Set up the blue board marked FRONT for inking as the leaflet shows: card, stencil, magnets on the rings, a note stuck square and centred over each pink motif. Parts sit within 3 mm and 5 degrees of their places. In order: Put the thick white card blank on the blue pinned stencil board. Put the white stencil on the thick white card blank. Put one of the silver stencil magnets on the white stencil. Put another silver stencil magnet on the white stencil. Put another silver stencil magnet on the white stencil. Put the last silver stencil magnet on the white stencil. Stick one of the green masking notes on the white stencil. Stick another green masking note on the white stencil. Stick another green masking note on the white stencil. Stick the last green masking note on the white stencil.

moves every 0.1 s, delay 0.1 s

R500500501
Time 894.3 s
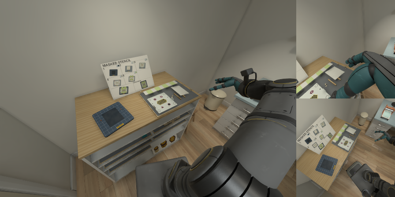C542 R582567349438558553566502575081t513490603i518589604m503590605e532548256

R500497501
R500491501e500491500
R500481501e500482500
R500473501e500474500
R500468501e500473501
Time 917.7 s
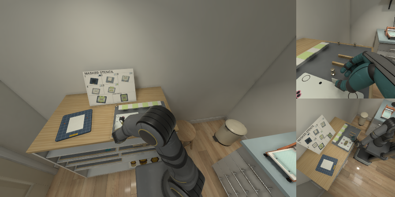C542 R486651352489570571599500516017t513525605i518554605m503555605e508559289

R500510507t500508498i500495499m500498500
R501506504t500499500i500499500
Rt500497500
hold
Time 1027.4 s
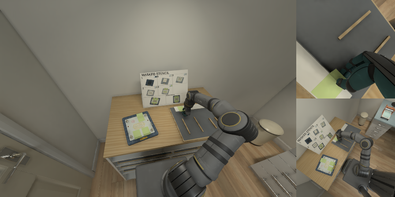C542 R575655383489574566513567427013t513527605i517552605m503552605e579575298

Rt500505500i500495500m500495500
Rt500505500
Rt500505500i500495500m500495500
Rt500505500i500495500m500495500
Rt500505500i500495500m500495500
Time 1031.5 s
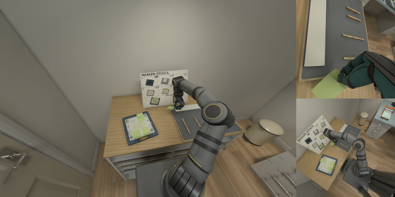C542 R553638379464592515576538447000t514535604i518544605m504544605e567574308

R459496498499467504500i499496498
R458497498499467504500t500505499
R458498498500467503500
R457500498500466503500
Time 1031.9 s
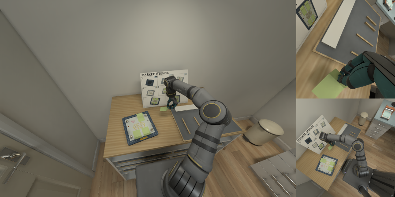C542 R539637377458591498589541480000t514535604i518544605m504544604e565573309

R456500498499467503500
R455501498499467504500
R455502498499467504500
R456503498499467504500
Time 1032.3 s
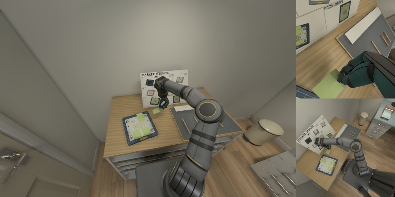C542 R524637376459589480588544515000t514535604i518544605m504544604e561574312

R456504498499467504500
R456506498499467503500
R456507498499467504500
R457508498500467503500
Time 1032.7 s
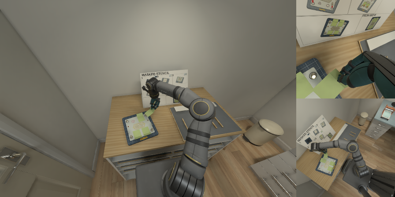C542 R509639375466587464574548547000t514535604i518544605m504544604e557576317

R457508498499467504500
R458509498500467504500
R459510497499467504500
R461511497500467504500
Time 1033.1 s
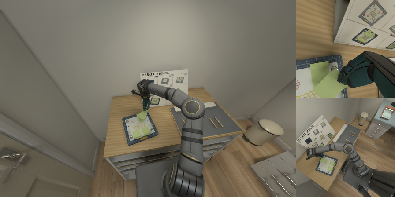C542 R494641374480585452548551571000t514535604i518544605m504544604e550581322

R462512497499467504500
R464513497499467504500
R466514497499467503500
R468515497500468503500
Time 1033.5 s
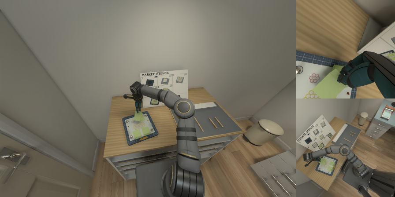C542 R481646372497584446514554583000t514535604i518544605m504544604e543586326

R471515498500469503500
R476514498500473503500
R482512498500477503500t499505498
R489507499500485502500
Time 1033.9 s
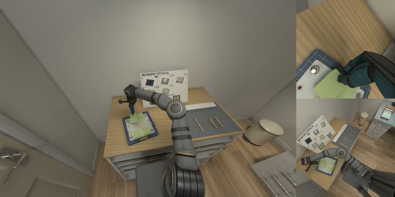C542 R471651371514584448481554582000t514535604i518544605m504544604e536592328

hold
hold
hold
R502502499497500502500
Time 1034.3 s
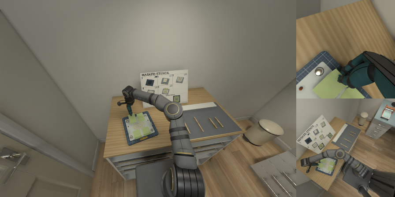C542 R469653371520584450469554579000t513535604i518544605m504544604e534594329

R503505499494499503500
R503507500
R501507501
R500508501
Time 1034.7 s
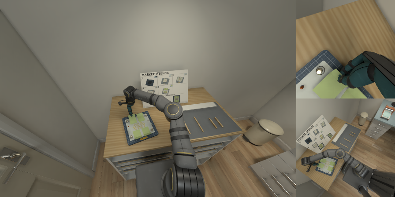C542 R469654371518582446467557576000t513535604i518544605m504544604e534596330

R499509502
R500509502
R500507502
R500505501
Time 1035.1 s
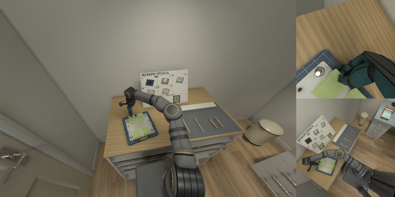C542 R469657371518582446467557575000t513535604i518544605m504544605e533598330

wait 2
R501500500
hold
Rt500504499i500497499m500499500
R500499501t500501500i500499500
Rt500499500i500501500m500501500
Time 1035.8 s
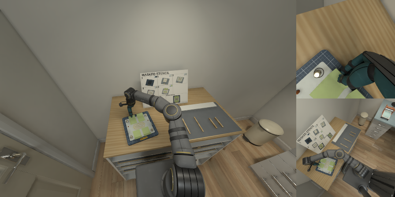C542 R469658372518582446467557575000t513534604i518545605m504545605e533598330

R500498502t500499500i500501500
R500497503t500498500i500502500m500502500
R499495506t500498500i500503500m500503500
R498493508t500494500i500506500m500506500
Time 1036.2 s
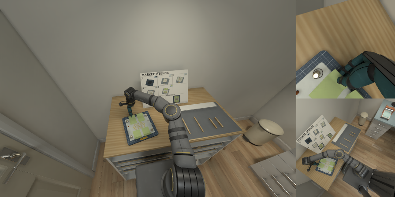C542 R468658373518582446467557575001t513532604i518546605m504546605e533598330

R497491508t500492500i500508500m500508500
R497489507
R498485505i500504500
R499482503t500498500
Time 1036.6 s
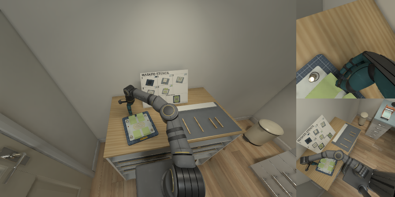C542 R467654375518582446467557575017t513525604i518554605m504554605e529598330

R500485502
hold
hold
hold
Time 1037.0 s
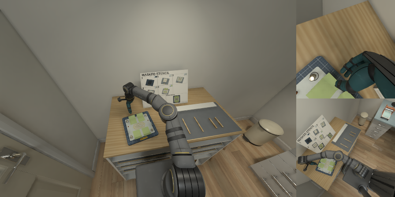C542 R467650376518582446467557575018t513524604i518555605m504555605e528597329

hold
R500488498t500494500i500506500m500506500
R499476495t500489500i500511500m500512500
R498463491t500484500i500516500m500515500
R496457487t500484500i500515500m500516500
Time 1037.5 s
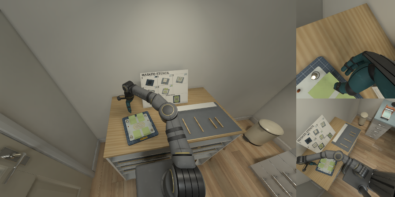C542 R467646375518582446467557575033t513517605i518563605m504563605e528596329

R493454479
R490455471i500505500
R486461460
R484468454
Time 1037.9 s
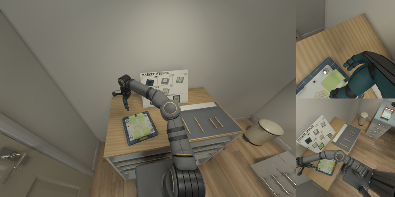C542 R464631367518582446467557576059t513504605i518575605m504576605e528588326

R482473450e507483492
R482476450
R484479456499500501500
R488483464
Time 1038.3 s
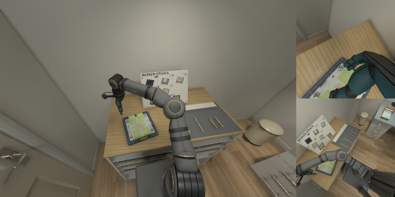C542 R458622351518582446467556576060t513503605i518575605m504576605e530582324

R493489478
R497494489
hold
hold
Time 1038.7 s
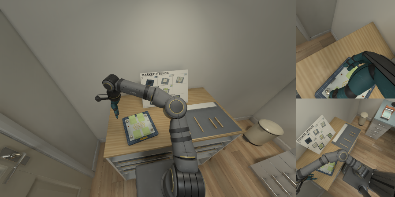C542 R455618343518582446467557575060t513503605i518575605m504576605e530579322

hold
hold
hold
hold
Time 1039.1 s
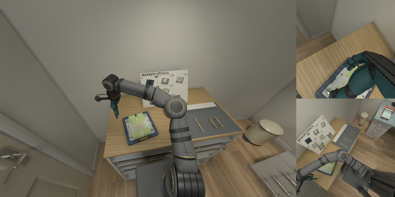C542 R455618343518582446467557575060t513503605i518575605m504576605e530579322

hold
hold
hold
hold
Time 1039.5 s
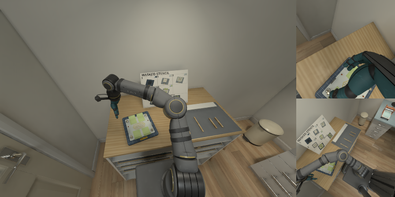C542 R455618343518582446467557575060t513503605i518575605m504576605e530579322

done
